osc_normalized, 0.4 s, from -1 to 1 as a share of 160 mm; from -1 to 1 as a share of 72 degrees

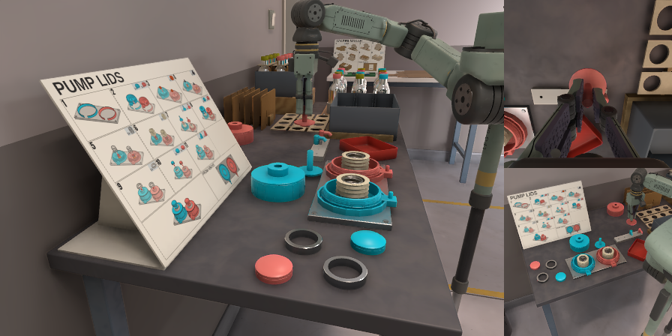R 597 -222 113, 0 -1 -100, -27 -96 0, 12. Base. Camera 712 797 315, 4 -94 -35, -100 -3 -2

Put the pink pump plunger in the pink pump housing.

[-0.173, 0.520, 0.072, 0.000, 0.000, 0.000, 0.86, 0.000, 0.000, 0.000]
